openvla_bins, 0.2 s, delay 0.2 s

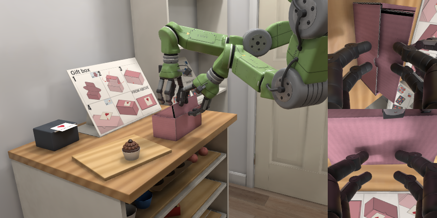R 26 -37 1163, 0 95 32, -56 26 -78, 37, tips 19 -27 147, 18 26 146, -18 26 147, -18 -26 146. L 93 -9 1091, -51 64 57, -68 -71 18, 30, tips 19 22 146, 18 -24 146, -18 -24 147, -18 21 146. Base. Camera 414, -6 -96 -28

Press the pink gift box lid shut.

128 128 128 128 128 128 79 128 129 128 128 128 128 128 128 128 128 128 128 128 128 128 128 128 128 69 128 128 128 128 128 128 128 128 128 128 129 128 128 128 128
